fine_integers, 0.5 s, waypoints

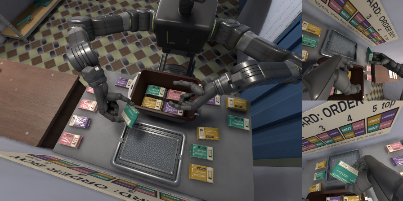R 644 -112 205, -9 76 -64, 85 -28 -46, 34, tips 14 15 124, 15 81 125, 6 45 63, -10 42 56, -22 42 51. L 544 42 233, -17 -96 -23, -80 0 60, 39, tips 15 -10 125, 15 -84 126, 7 -43 74, -10 -40 66, -22 -39 60. Base. Camera 782 39 666, -40 -15 -90, -27 96 -4
64444,-11187,20548,-19857,-11593,-4299,3370,1396,1460,12434,1472,8125,12540,617,4535,6297,-1043,4210,5606,-2211,4206,5069,54362,4151,23339,15680,-9444,5252,3882,1471,-966,12452,1467,-8378,12565,652,-4319,7387,-992,-4027,6595,-2169,-3908,5956,0,0,0

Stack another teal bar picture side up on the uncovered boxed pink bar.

55443,-2619,23086,-16102,-7547,-5785,1829,1606,4111,11853,1758,5362,12023,619,4454,6362,-1064,4230,5596,-2171,4207,5051,54742,6333,24699,13692,-6589,5901,3884,1463,-982,12454,1471,-8454,12560,654,-4334,7343,-991,-4030,6535,-2149,-3909,5958,-6,12,-3
